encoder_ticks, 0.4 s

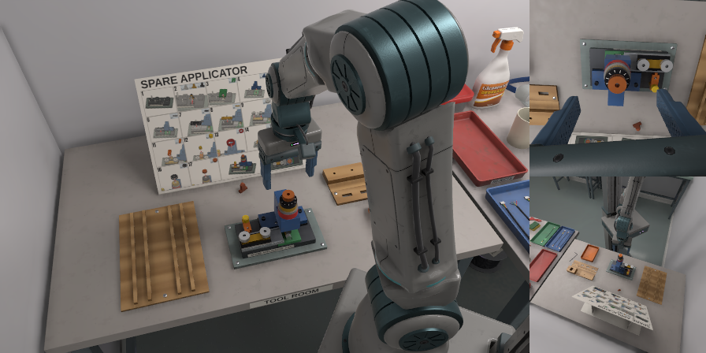R joints -28 11 -70 129 14 48 172, 341 -207 1032, 0 0 -100, 68 73 0, 83. Torso joints 539. Base. Camera 102 371 1677, 31 -62 -72, -90 -43 -2
1724,2173,1248,3511,2208,2598,4006,83,539,0,0,2048

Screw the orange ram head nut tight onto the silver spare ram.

1549,2174,1060,3480,2206,2665,4005,83,538,0,0,2048
